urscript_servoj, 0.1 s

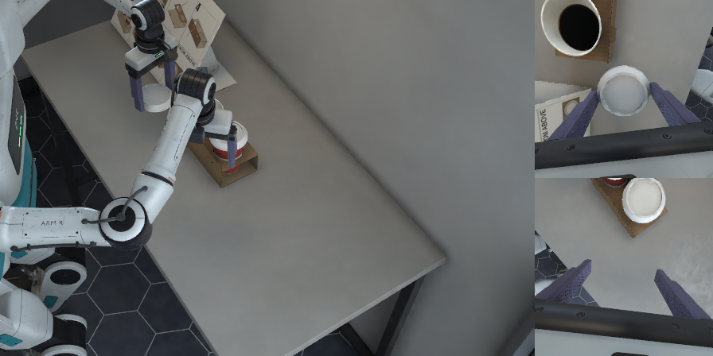R joints 92 12 -70 74 -93 101 -9, 524 -11 201, 6 14 -99, 94 -33 1, 116. L joints 98 57 -91 110 97 -94 4, 426 266 131, -1 0 -100, -76 -65 1, 95. Torso joints 316. Base. Camera 437 -1041 1428, 14 61 -78, 99 -16 5
servoj([1.6054, 0.2060, -1.2304, 1.2851, -1.6225, 1.7645, -0.1566]) # right
rq_move(24) # right
servoj([1.7175, 1.0032, -1.5915, 1.9200, 1.6886, -1.6455, 0.0621]) # left
rq_move(65) # left
set_torso([0.316])
set_base([0.000, 0.000, 0.0000])

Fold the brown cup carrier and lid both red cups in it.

servoj([1.7535, 0.8886, -1.5918, 1.7286, 1.7038, -1.6741, -0.0126]) # left
rq_move(96) # left
